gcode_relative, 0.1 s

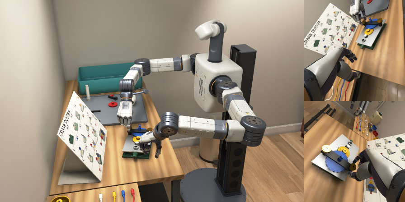R 549 104 86, 0 0 -100, 26 97 0, 18, tips 15 23 125, 15 70 125, 7 43 74, -10 40 66, -22 39 59. L 489 411 132, 0 0 -100, -64 77 0, 40, tips 15 -20 124, 23 -75 125, 6 -75 125, -10 -41 65, -22 -39 59. Base. Camera 677 1453 926, -16 -88 -45, -98 20 -2

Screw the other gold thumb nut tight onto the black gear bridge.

T1 G91 G1 X0.4 Y-0.2 Z0.1 A-0.2 B-0.1 C9.7 S17.4
T2 G91 G1 X0.0 Y0.0 Z0.0 A0.0 B0.0 C0.0 S40.2
